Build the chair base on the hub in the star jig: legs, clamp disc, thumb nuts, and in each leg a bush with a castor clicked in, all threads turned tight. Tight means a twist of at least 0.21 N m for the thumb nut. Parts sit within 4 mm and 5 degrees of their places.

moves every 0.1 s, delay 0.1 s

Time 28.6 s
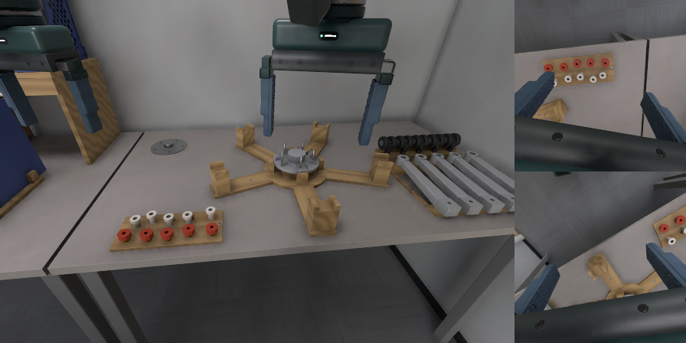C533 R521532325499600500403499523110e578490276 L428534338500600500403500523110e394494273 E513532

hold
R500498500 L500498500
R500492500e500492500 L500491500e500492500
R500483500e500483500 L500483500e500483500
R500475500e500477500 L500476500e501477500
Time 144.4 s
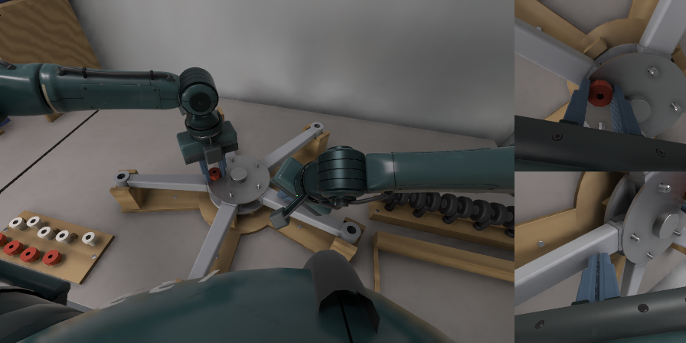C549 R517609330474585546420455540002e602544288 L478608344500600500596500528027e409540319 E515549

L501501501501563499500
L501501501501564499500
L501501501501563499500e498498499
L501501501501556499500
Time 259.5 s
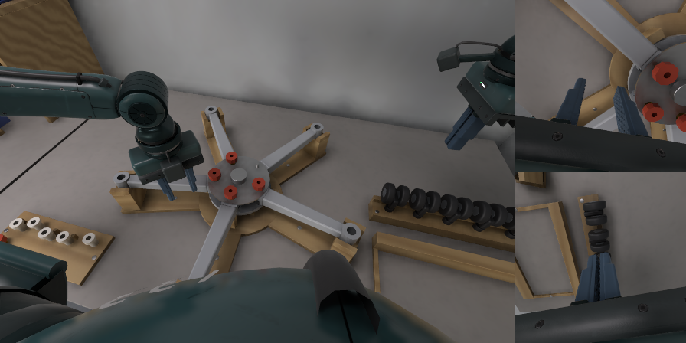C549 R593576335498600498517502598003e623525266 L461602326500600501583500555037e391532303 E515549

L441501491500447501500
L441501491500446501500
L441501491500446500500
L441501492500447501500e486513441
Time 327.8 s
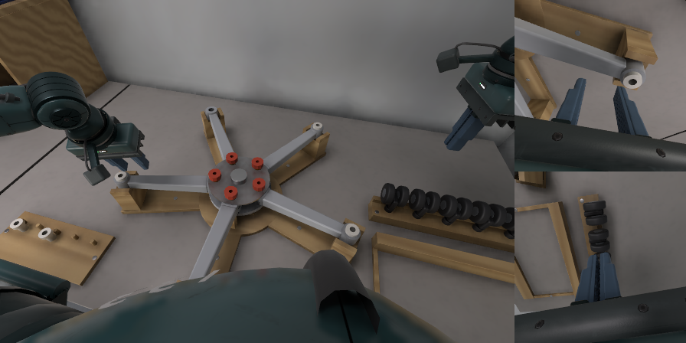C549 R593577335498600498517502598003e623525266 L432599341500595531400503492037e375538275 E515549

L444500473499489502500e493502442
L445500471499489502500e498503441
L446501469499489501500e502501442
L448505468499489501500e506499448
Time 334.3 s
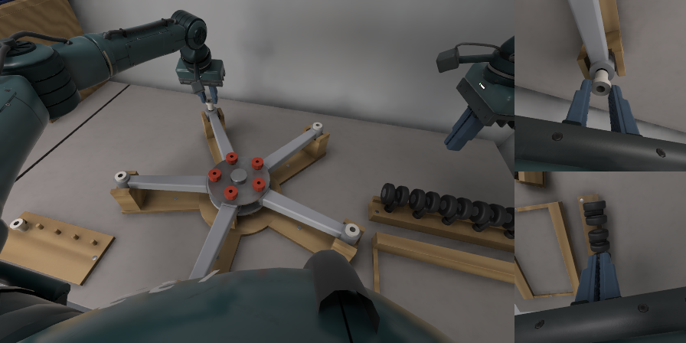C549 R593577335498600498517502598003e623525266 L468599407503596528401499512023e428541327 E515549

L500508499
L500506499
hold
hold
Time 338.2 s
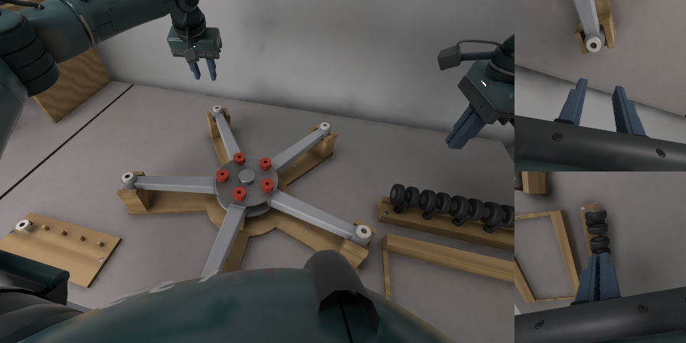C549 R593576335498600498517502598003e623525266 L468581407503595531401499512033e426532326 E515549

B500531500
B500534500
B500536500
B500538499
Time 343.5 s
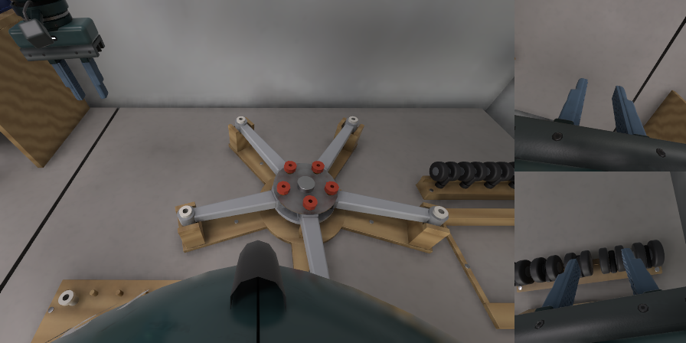C549 R667596351500583556600499502054e637539252 L421566359499600500401499485033e391525291 E500549

R506529501
R501516500500501500500
R499506500
hold
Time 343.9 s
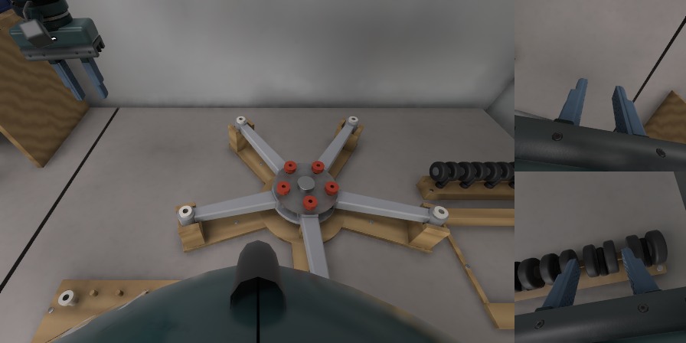C549 R670606351500582558600501498054e636540255 L421566359499600500401499485033e391525291 E500549

hold
R499509500500499499500
R498517500
R499521500
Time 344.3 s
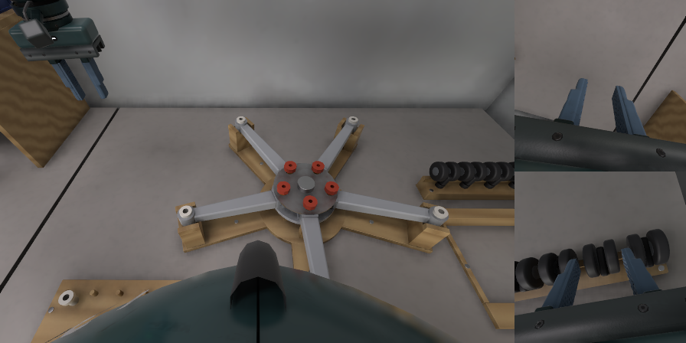C549 R670608351501582558600500499054e636540256 L421566359499600500401499485033e391525291 E500549

R500518500
R500511500
R500504500
hold
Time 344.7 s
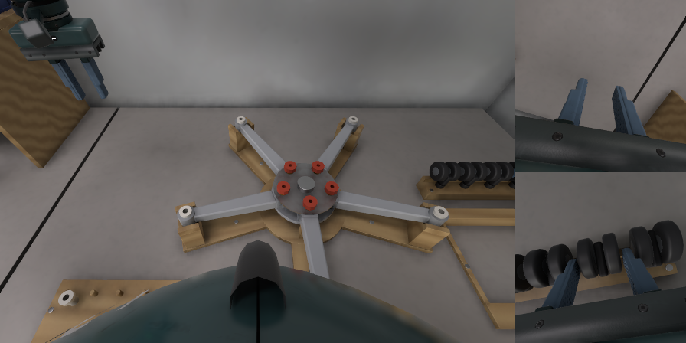C549 R670615351501582558600500499054e635543258 L421566359499600500401499485033e391525291 E500549

hold
R500500500500500500480
hold
hold
hold
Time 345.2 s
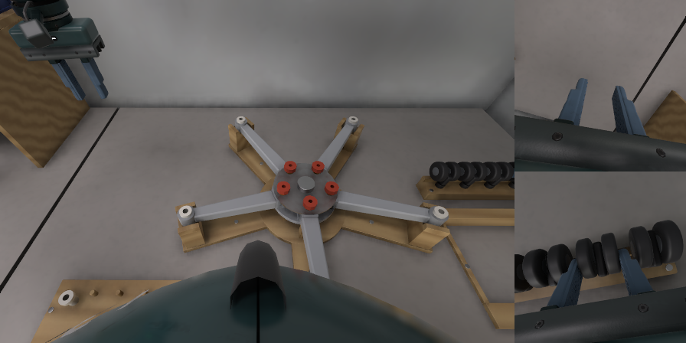C549 R670615351501582558600500499045e635543258 L421566359499600500401499485033e391525291 E500549

hold
hold
R500485500
R500468500
R500450500
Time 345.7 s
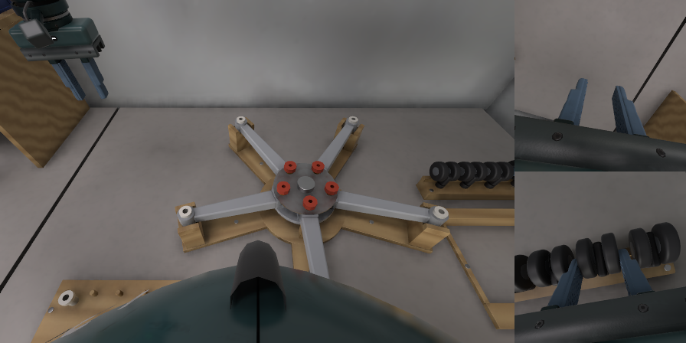C549 R670611351501582557600500499045e636542257 L421566359499600500401499485033e391525291 E500549

R497441501
R487442504500498500500
R473451507500497500500
R456470511499495500500
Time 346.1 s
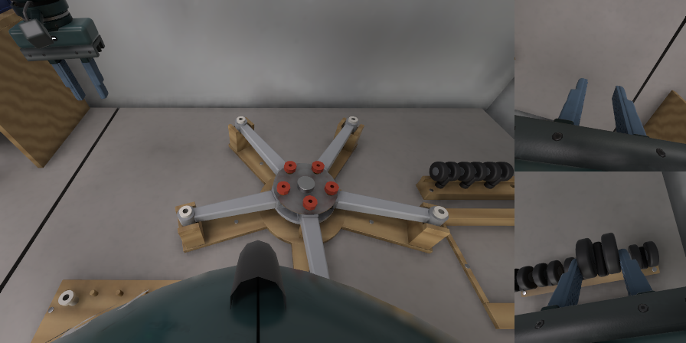C549 R666588352500582557600500501045e637538251 L421566359499600500401499485033e391525291 E500549

R444489514499494500500
R437499516499494500500
R435501515499494500500
R436500515500493500500
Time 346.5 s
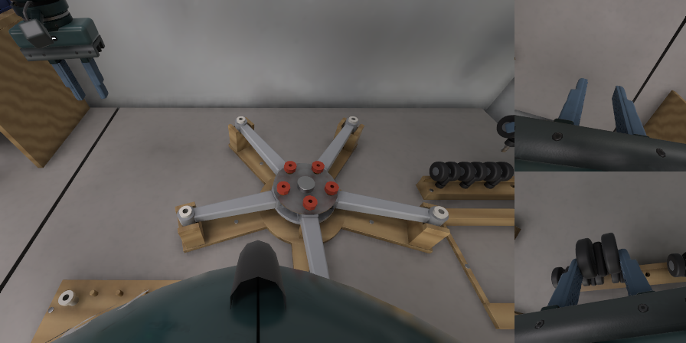C549 R643583357496583556600499508045e637537251 L421566359499600500401499485033e391525291 E500549

R435500515500493501500e496494518 Le500500500
R436500515499493501500
R436499516499493500500
R437501515499494500500
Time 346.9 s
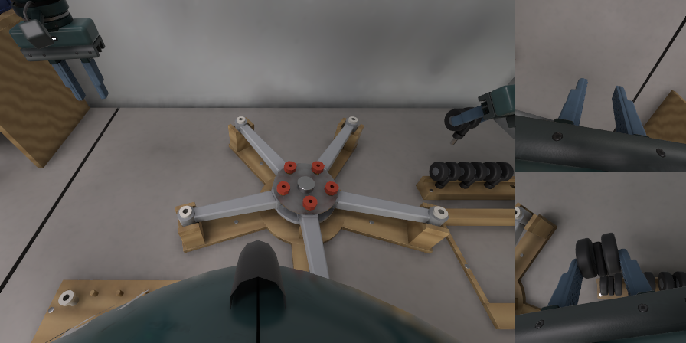C549 R616583364490583555598500518045e635535258 L421566359499600500401499485033e391525291 E500549

R437500515500494500500
R437499514500493501500
R437499515500493501500e483493534
R437500515500494500500
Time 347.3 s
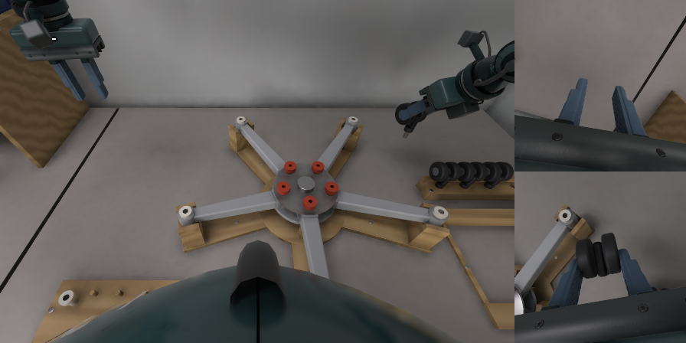C549 R590583370485584553596500527045e631534271 L421566359499600500401499485033e391525291 E500549

R438499515501494500500
R437500515500493501500
R437500515500493501500
R436500515501494500500e466495536
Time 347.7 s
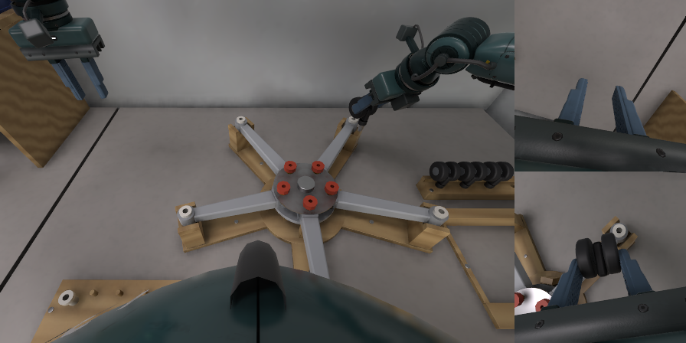C549 R564583376480584551593501536045e621532286 L421566359499600500401499485033e391525291 E500549

R437499515501494500500
R438499515501493500500
R438500515501493501500
R437500515501494501500
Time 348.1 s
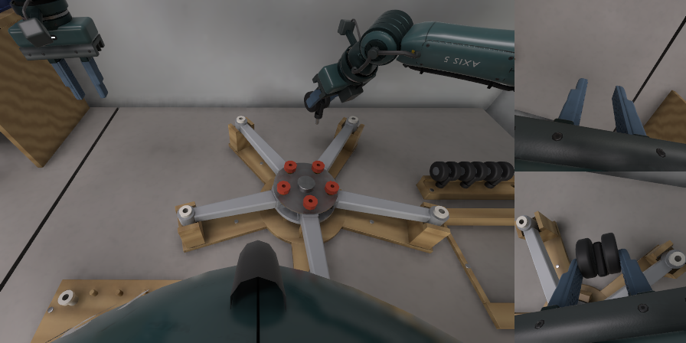C549 R537583382475583550590500544045e606530300 L421566359499600500401499485033e391525291 E500549

R436499515501494501500
R438499515501494500500
R438499515501494500500e444502519
R438499515502494500500e443502514
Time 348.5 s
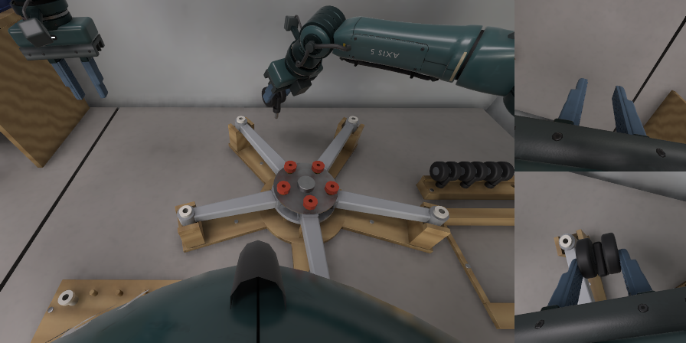C549 R511583389471583548586500552045e586532311 L421566359499600500401499485033e391525291 E500549

R442500514502494501500
R460506510501496501500
R480510506
R494508503501499500500
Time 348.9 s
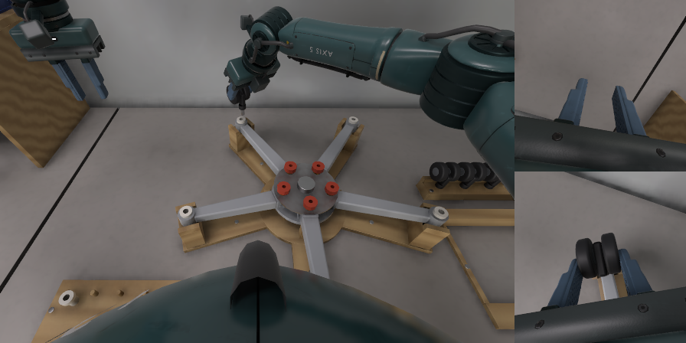C549 R491585393467582547582500558045e564535315 L421566359499600500401499485033e392525291 E500549

hold
hold
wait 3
R501499501
hold
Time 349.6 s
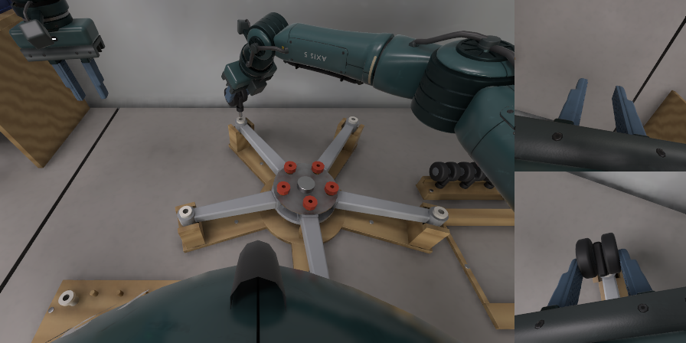C549 R490587394467582547581500558045e562536315 L421566359499600500401499485033e391525291 E500549

hold
hold
R500503499500500501500
R501506499
R501509499500500501500
